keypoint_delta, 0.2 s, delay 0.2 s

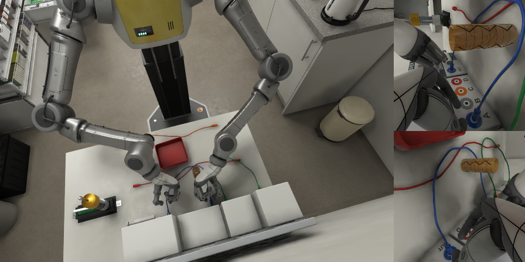R -159 848 112, -11 63 -77, 88 42 22, 9, tips 17 33 122, 18 69 123, 7 47 80, -11 44 71. L 11 855 127, 24 59 -77, 96 -3 27, 8, tips 17 -33 122, 18 -68 124, 7 -47 80, -11 -43 71. Base. Camera 1811, -4 90 44, 100 5 0

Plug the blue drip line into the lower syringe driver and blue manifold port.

R500500500504503500496499498t500501500i500499500m500500500r500500499 L499520492507502505507506506t500500500i501500500m500500500r500500500 B500500500
